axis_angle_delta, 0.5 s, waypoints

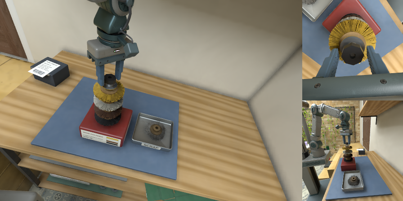R 437 -262 287, -1 1 -100, -68 73 1, 49. Camera 51 -317 605, 70 -16 -70, -1 -98 22

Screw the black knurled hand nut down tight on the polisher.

position: -0.1 0.0 0.1; rotation: 0.00 0.00 1.00 22.8
